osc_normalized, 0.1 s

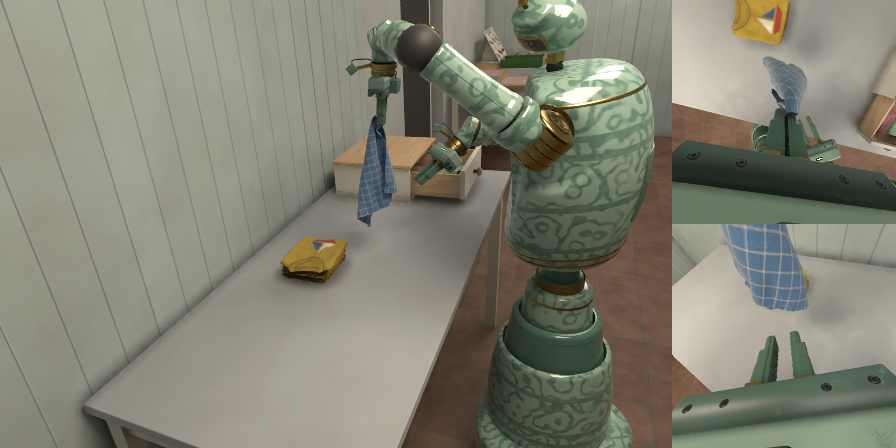R 409 -30 1007, 62 54 -57, 65 -76 -1, 17. L 485 62 1209, 10 1 -100, 8 -100 -1, 2. Base. Camera -34 1318 1558, 44 -79 -43, -89 -44 -9

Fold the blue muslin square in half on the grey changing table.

[0.003, 0.012, 0.005, 0.000, 0.007, -0.017, 0.69, 0.004, -0.008, -0.001, 0.000, 0.001, 0.060, 1.00, 0.000, 0.000, 0.000]
